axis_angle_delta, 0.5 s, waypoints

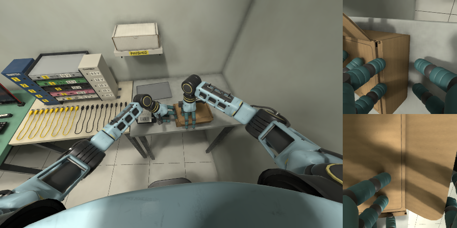R 466 -139 889, -13 0 -99, -99 -3 13, 73, tips 18 -18 131, 19 71 128, -19 67 131, -19 -24 135. L 495 -53 860, 3 -61 -79, -3 79 -61, 34, tips 18 25 131, 19 -25 131, -19 -25 131, -19 25 131. Base. Head -7 57. Camera 118 -8 1480, 54 -6 -84, -12 -99 0

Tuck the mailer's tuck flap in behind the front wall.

right position: 0.0 -0.1 -0.4; rotation: -0.69 0.72 0.02 0.7; gripper: 8.0; thumb: 0.0 0.0 -0.1; index: 0.0 0.7 -0.3; middle: 0.0 1.1 -0.6; ring: 0.0 0.1 -0.2
left position: 0.0 0.1 -1.0; rotation: 0.98 0.18 0.04 1.7; gripper: 1.9; thumb: 0.0 0.0 0.0; index: 0.0 1.7 -0.4; middle: 0.0 0.9 -0.2; ring: 0.0 0.0 0.0
base: 0.0 0.0 0.0
